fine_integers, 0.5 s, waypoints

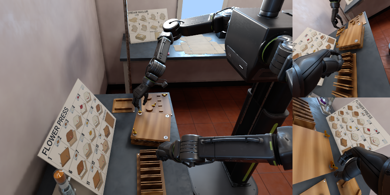R 537 -37 105, 3 -3 -100, 85 52 1, 24, tips 12 21 105, 20 58 106, 5 57 105, -8 33 55, -18 33 50. L 454 310 123, 0 0 -100, -54 84 0, 0, tips 28 -66 79, 24 -93 101, 4 -33 54, -8 -32 50, -18 -31 46. Base. Camera 564 719 736, -6 -79 -61, -100 7 0
53658,-3702,10469,15130,27009,-206,2448,1229,2051,10451,1980,5798,10553,536,5720,10545,-826,3347,5532,-1802,3302,4963,45429,30994,12255,-8889,30127,33,0,2755,-6555,7939,2399,-9268,10144,449,-3343,5401,-810,-3157,4953,-1832,-3136,4572,0,0,0

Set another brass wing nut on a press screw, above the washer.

51256,-6851,10435,4589,30786,-171,2444,1196,2091,10401,1985,5815,10557,534,5689,10549,-830,3450,5409,-1753,3291,4916,45443,31032,12242,-8889,30124,35,0,2758,-6619,7901,2392,-9252,10150,452,-3345,5392,-801,-3123,4964,-1823,-3143,4651,-13,70,-4
